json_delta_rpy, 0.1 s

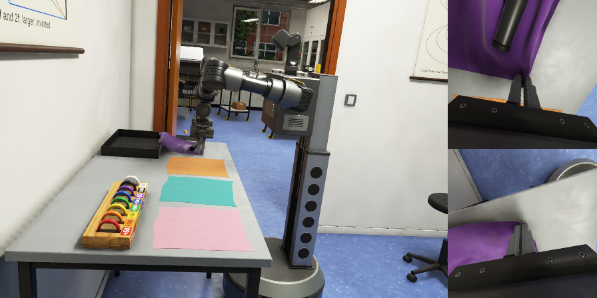R 460 -134 17, 0 0 -100, -100 5 0, 2. L 467 87 16, 0 0 -100, -100 5 0, 7. Base. Camera 546 1766 464, -11 -96 -25, -99 9 9

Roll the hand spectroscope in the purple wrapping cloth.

{"right": {"position": {"x": -7.2, "y": 0.3, "z": -0.3}, "grip": 0.00}, "left": {"position": {"x": -6.9, "y": 0.6, "z": 0.1}, "grip": 0.03}}
